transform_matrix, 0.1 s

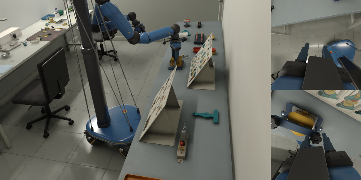R 567 -102 965, 0 0 -100, 31 -95 0, 45. L 344 223 1019, 42 1 -91, -50 -83 -24, 48. Base. Camera 291 -1877 1823, -3 84 -54, 100 -2 -9
right matrix: 0.950 0.311 0.002 0.567 0.311 -0.950 0.001 -0.102 0.002 -0.001 -1.000 0.965; gripper: 0.045
left matrix: 0.755 -0.502 0.421 0.344 -0.556 -0.831 0.008 0.223 0.346 -0.240 -0.907 1.019; gripper: 0.048
base: 0.000 0.000 0.000

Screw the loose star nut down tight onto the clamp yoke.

right matrix: 0.712 0.702 0.001 0.567 0.702 -0.712 0.002 -0.102 0.002 -0.001 -1.000 0.965
base: 0.000 0.000 -0.001
